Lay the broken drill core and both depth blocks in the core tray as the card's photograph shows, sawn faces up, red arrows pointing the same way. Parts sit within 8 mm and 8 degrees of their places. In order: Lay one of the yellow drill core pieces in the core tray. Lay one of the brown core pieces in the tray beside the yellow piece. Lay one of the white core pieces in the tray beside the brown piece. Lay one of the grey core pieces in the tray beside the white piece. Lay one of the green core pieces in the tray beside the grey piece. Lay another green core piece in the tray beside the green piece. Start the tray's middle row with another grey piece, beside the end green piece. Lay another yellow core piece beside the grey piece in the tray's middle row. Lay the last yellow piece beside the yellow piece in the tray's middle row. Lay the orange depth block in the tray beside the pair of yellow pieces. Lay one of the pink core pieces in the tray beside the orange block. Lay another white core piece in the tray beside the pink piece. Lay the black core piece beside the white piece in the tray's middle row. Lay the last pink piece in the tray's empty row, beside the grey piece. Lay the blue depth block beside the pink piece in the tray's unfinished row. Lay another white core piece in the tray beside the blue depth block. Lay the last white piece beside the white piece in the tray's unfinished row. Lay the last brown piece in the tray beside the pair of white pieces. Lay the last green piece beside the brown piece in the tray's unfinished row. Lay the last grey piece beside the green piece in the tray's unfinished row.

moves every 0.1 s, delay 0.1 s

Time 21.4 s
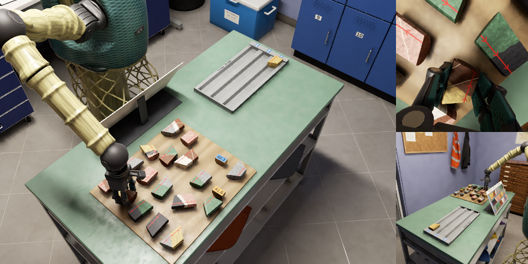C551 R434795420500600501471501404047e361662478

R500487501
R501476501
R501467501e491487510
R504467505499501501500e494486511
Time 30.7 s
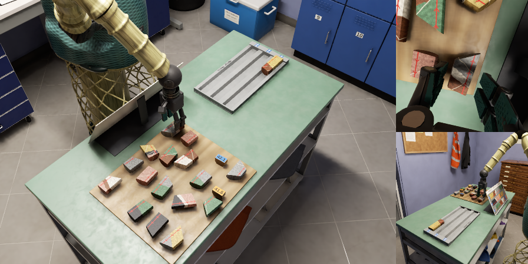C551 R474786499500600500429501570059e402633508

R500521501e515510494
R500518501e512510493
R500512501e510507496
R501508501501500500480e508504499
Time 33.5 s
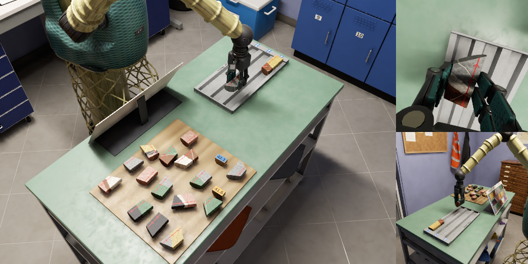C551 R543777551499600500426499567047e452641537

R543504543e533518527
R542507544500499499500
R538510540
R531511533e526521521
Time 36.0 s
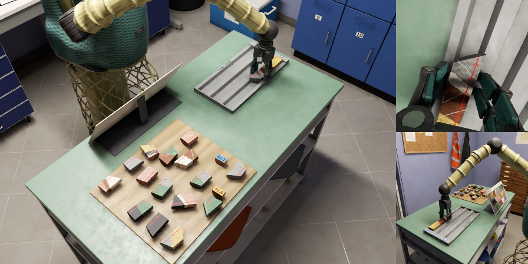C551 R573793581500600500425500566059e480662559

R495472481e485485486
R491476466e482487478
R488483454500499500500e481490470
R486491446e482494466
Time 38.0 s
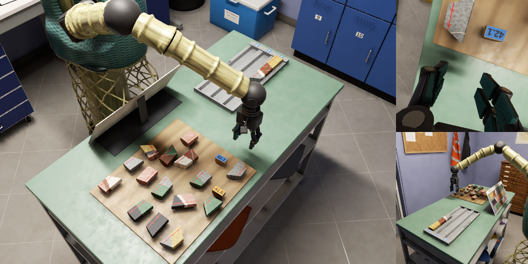C551 R543780465500600500422499562059e440669495

R489508456e494517484
R492508471499499500500
R496506485
R499503494
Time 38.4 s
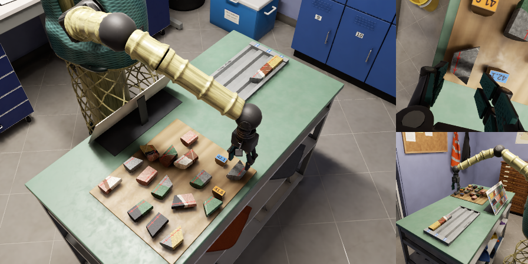C551 R538783448500600500421500562059e439675490

hold
hold
R500499501
hold
hold
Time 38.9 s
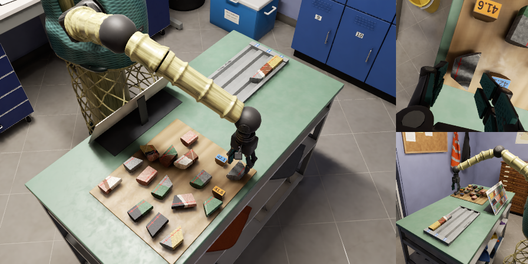C551 R538784447500600500421500562059e439675490

R501499502
R502499502
hold
hold
hold
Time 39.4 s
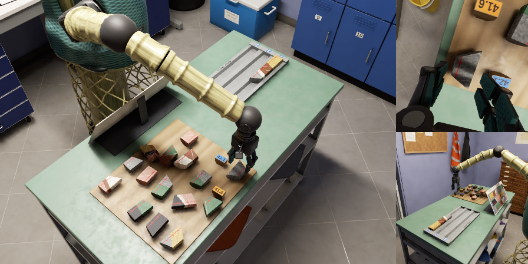C551 R539784448500600500421500562059e439675490

R497510499500501500500
R497519499
R498522499501501500500
R500518500
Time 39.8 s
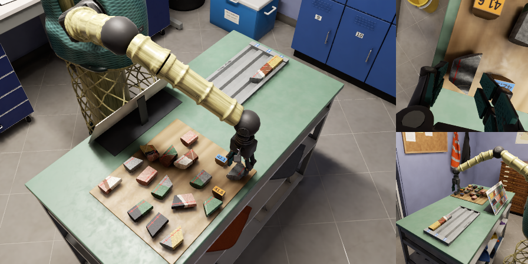C551 R538790447500600500422499563059e440678489

R500513501e500509496
R500507501500500499480
hold
hold
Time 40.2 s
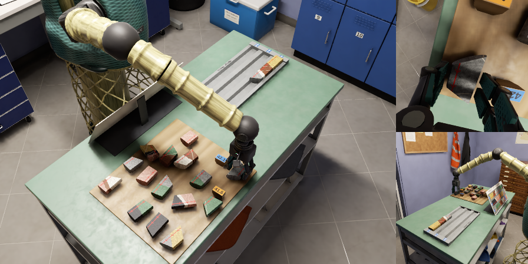C551 R538794447500600501422500563051e440680488

R500500501
R500499501
R500491501
R500482501
R501471501
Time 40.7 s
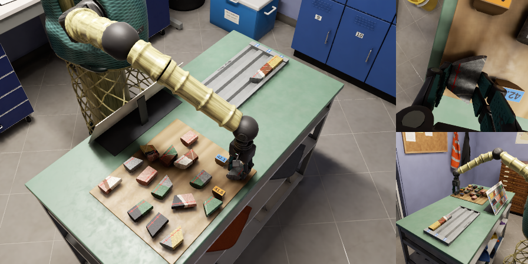C551 R538792447500600501422500563047e439678488

R501466502499499501500
R501470508499494501500
R503477517500487500500e492488502
R505485530501478500500e492490501
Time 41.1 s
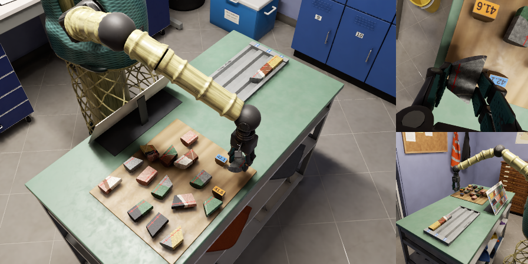C551 R538780450500600500418500557047e437671491

R506490541500469500500e495490503
R508495549500464500500e498492504
R509497552500462500500e500495503
R509498552500461500500e501497503
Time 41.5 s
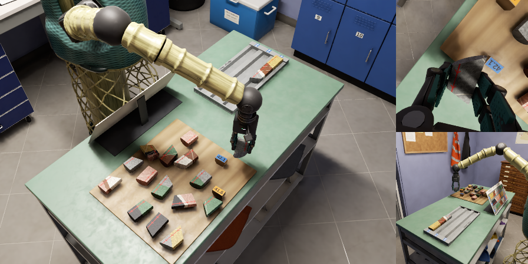C551 R541777465500600500402500520047e435668492

R508499552501461500500e503500502
R508499552501461501500e505501502
R509499552501461500500e507501503
R509499552501461500500e508502504
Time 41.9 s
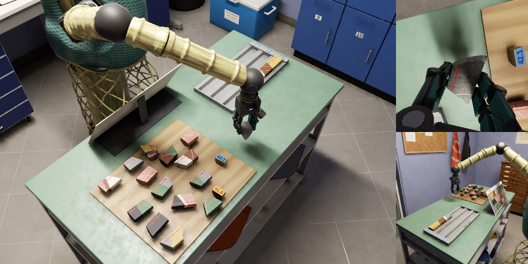C551 R545777491500600500411500453047e438667494

R508499552500461500500e509504504
R508499551500461500500e511504505
R508499552501461500500e513505506
R509499552501461500500e515507506
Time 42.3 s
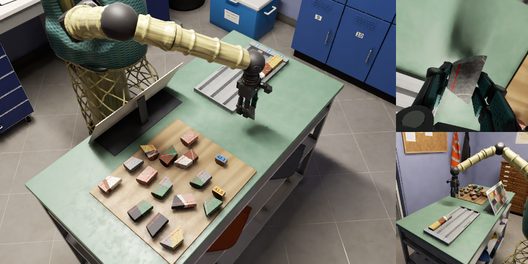C551 R549776514500600500454500411047e443669496

R508500551500461500500e516507507
R508500552500461500500e518507509
R508501552501461500500e519509510
R509503552501461500500e520511511
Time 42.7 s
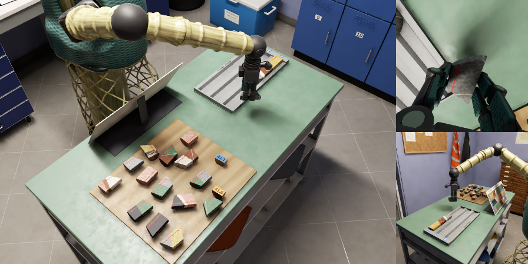C551 R552777534500600499505499400047e448671499

R508507550501462500500e522513511
R507511546500465500500e521513511
R506512538500471499500
R504511527501480499500
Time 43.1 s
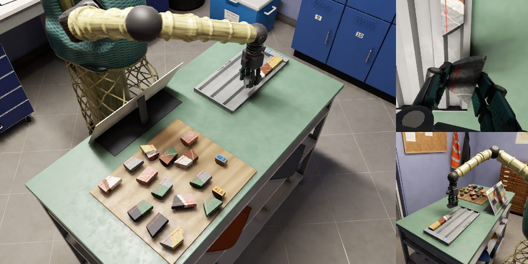C551 R556781558499600499564500423047e460678506

R502511514501489500500
R501517507
R500522503500499500500e506512499
R500519500
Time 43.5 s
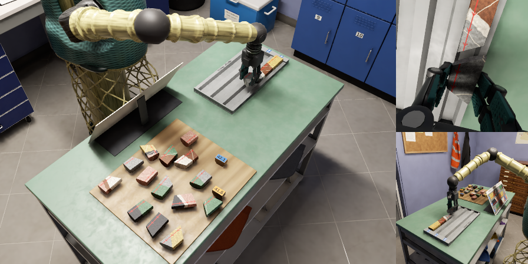C551 R557788564499600500575500433047e464682507

R499512499
R499504500
R499501500
hold
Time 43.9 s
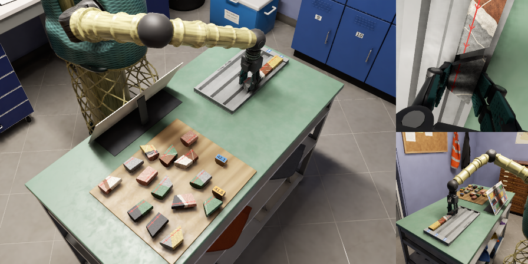C551 R557793564499600500575500434047e465684507

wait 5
R499499500
hold
hold
hold
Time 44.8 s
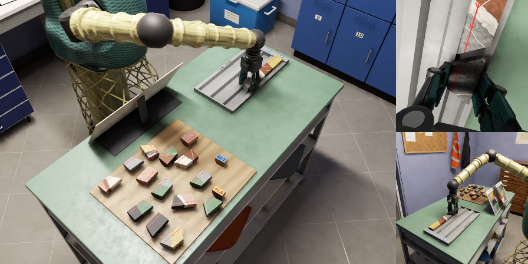C551 R557793563499600500575500433047e465684507

R504502504500500499500
R508506507
R507507507
R503506504501500500512
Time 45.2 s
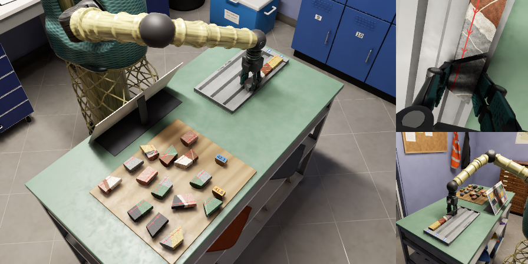C551 R559795565500600500575500433047e467685509

R501502501
R500501500500500499500
R500500501
R500498501
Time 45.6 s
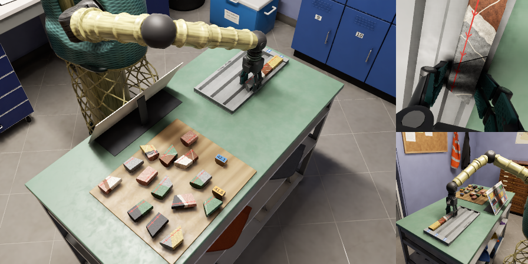C551 R559796566501600500575500433059e467686509

R500488500e496496498
R499477498e493492497
R494472492e487487493
R488472483e480485487
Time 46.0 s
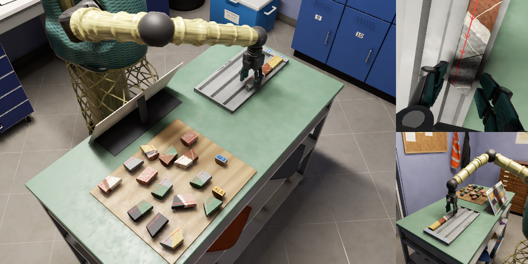C551 R558788564501600500575499433059e464682507

R479475468500499500500e469486477
R470481456e461489470
R466489449500498501500e456494466
R464497446e454499465
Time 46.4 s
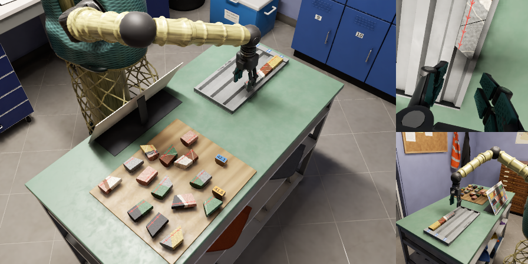C551 R548779550501600500575499434059e452678499

R463500444500499501500e452502466
R462500444500499500500e451503469
R462500443500499501500e450504471
R463500444500499501500e451506474
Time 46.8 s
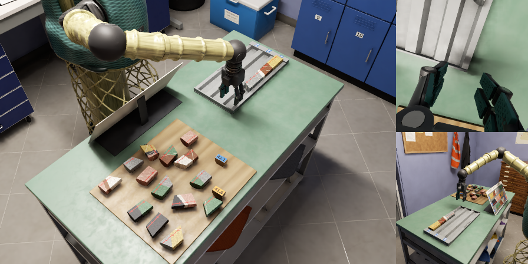C551 R530779522501600501577500436059e425678481

R463501444499498501500e450507476
R462500444e450509479
R462499444500499501500e449510481
R463500444500499500500e451511484
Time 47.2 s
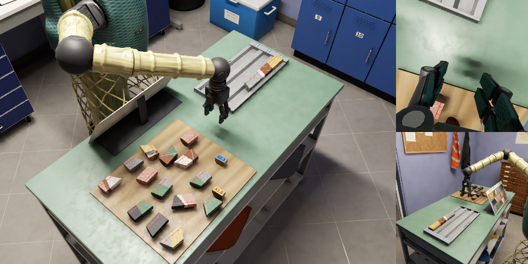C551 R515779500501600501578500438059e408681473

R464500445499498500500e453511487
R463500445e454513489
R463500444499499501500e456514491
R463500444500499501500e458514493
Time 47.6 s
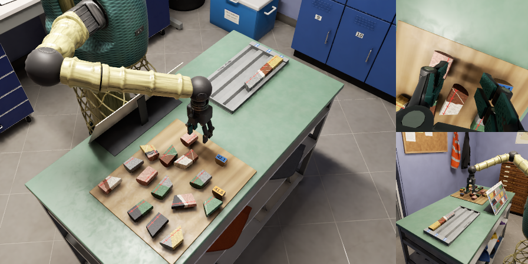C551 R497779472501600501580499440059e381689465

R464499445e461513495
R463500445499499501500e463515496
R463503445499498501500e466516497
R464505445499498500500e469516498
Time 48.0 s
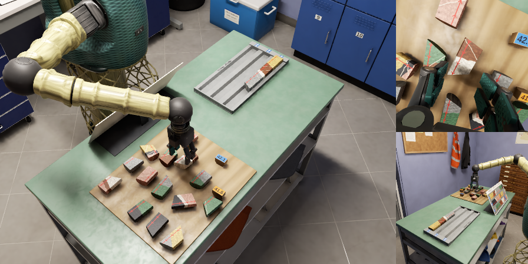C551 R480780448501600501581500442059e364696463

R468507450e475514499
R473507458499499501500e482512499
R482507472
R490506485
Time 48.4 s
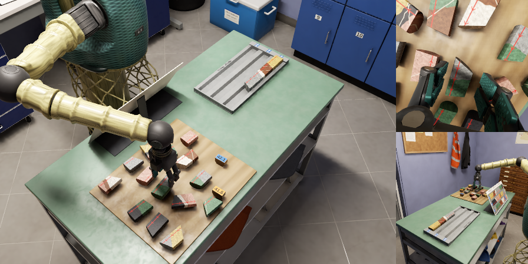C551 R468784430501600501582500443059e355701463

R496502494
R499500499499500500500
hold
hold
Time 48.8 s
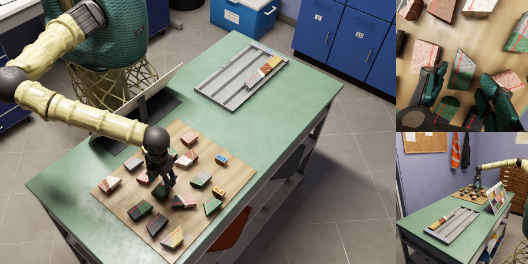C551 R467785428500600500582500443059e355702463

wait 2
R502499501
R503499501
R502499501
hold
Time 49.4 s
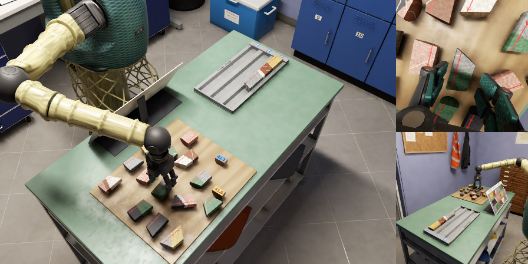C551 R468784428500600500582500443059e355701463

hold
R498509501
R498518501
R499521501
R500518501
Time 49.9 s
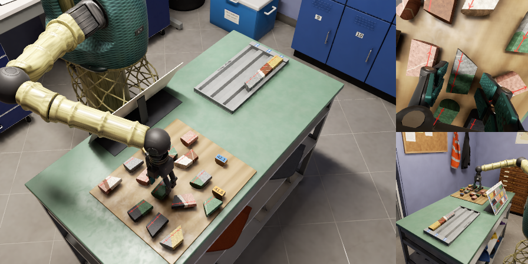C551 R467790428500600500582500443059e356703462

R500512501499501500500
R500507501499501500480
R500503501500500500500
hold
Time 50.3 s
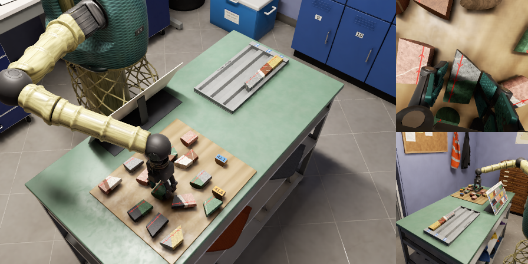C551 R467795428500600500582500442055e357703462

hold
R500498500
R500491500
R501482501e496499501
R501471502
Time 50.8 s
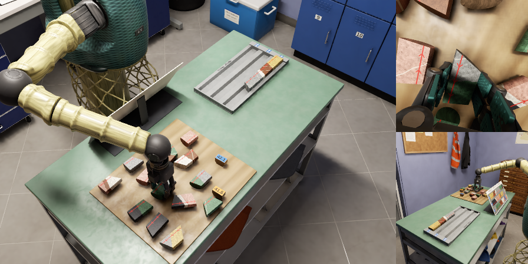C551 R467793428500600500582500442047e356703462

R501466503
R505469509
R512476518
R521484532500501501500e513489501
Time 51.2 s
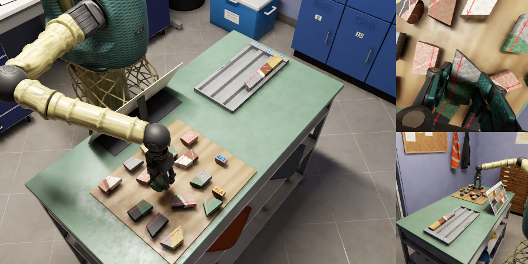C551 R468780431500600500582500442047e356699463

R529490544e520487501
R533495552500501500500e526486501
R536497555e530485502
R536499557500502500500e534485503
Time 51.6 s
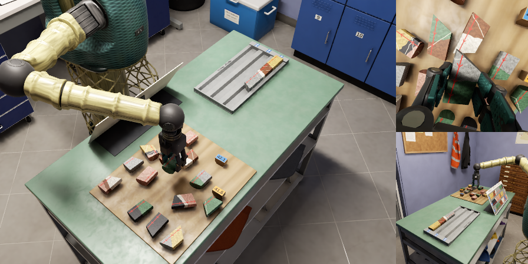C551 R481777450500600499581500441047e367693464

R536499557e537485504
R536498556501501499500e538486505
R535498556501501499500e541486507
R535499556501502500500e544486509
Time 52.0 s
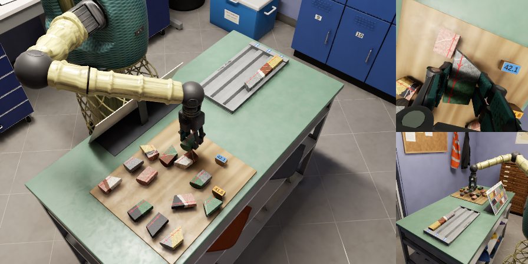C551 R497777475500600499579500439047e385686466

R537499556e547486512
R537499556500501499500e548487514
R535499556500501499500e547490515
R535499556501502499500e548490518
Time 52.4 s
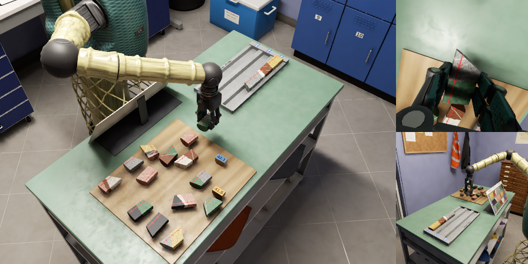C551 R513777499500600499578500438047e406680472

R536499556e549490521
R536499555500501500500e549492523
R536501556500501500500e550494525
R536504556501501499500e550497527
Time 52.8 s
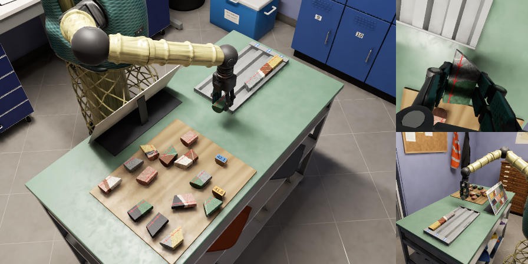C551 R526777520499600499577500436047e422677480

R535506554501502499500e547499528
R532509549e544503527
R526511541e537505524
R518511528e526506517
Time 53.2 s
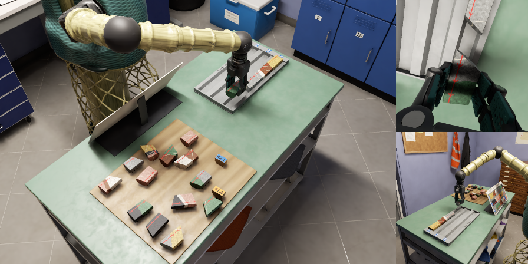C551 R543781546499600500575500434047e448677495

R511510516e516506510
R505515507500501499500e510508503
R501521502
R500520500
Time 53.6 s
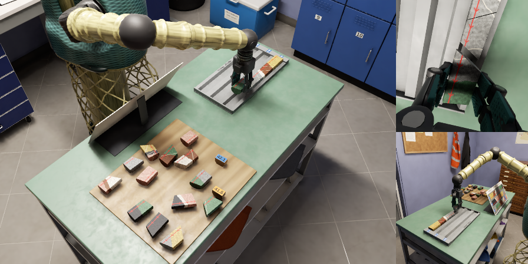C551 R547787552500600500575500434047e453681498

R500513500
R499505500
R499501499
R499499499
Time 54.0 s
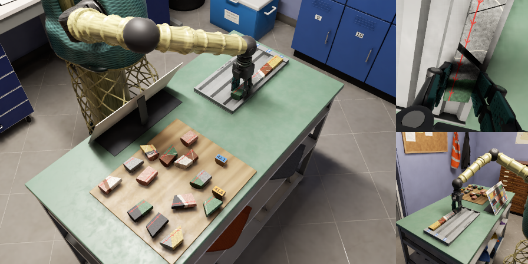C551 R547793552500600500575500434047e455682498

hold
R501499501
R503499504
R505500507
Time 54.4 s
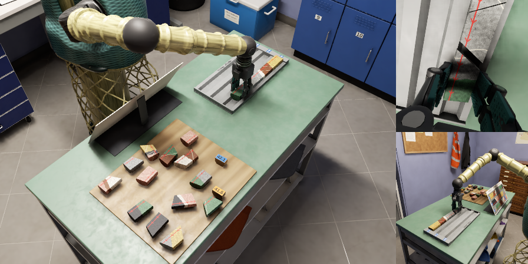C551 R547793552500600500575500434047e455682498

R505502506
R503503503500500500512
R502502501
R501501501
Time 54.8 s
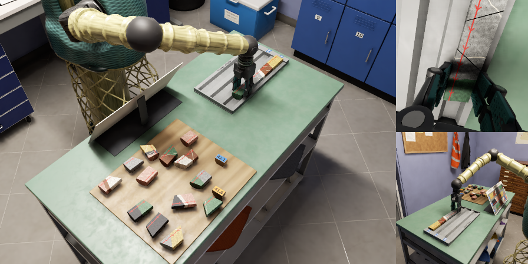C551 R549794554500600500575500434049e457683500

hold
R500498501
R500488500e496498498
R499477499
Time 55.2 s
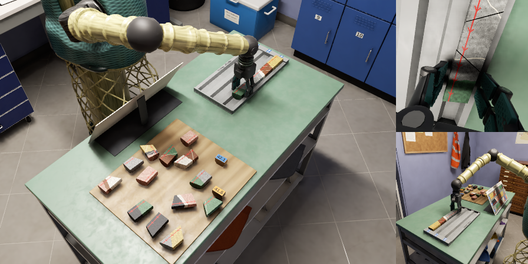C551 R549793554500600500575500434059e456682499

R494472492
R488471483
R479477469e468491479
R471484458e460496472
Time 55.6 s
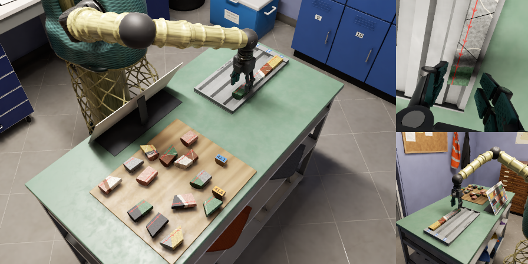C551 R547783551501600500575499434059e450677497

R467493451501501501500e456499471
R465498448e454501472
R464499447e451503472
R464499447499501500500e451505474
